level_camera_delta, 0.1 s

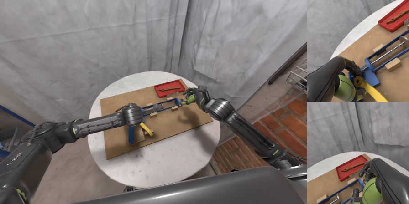R 147 476 399, -68 67 31, 42 1 91, 18, tips 17 24 106, 17 70 108, 6 44 74, -10 40 66, -22 39 59. L -94 558 325, 1 100 0, 36 0 -93, 32, tips 15 -23 124, 24 -70 125, 6 -70 125, -10 -40 66, -21 -39 59. Base. Head -9 52. Camera 625, 0 79 61, 100 0 0

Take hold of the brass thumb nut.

R500500500500500500501t500500500i499500500m500500499r500500500l500500499 L500500500500500500496t500496500i500504500m500504500r500500499l500500500 B500500500 E499500
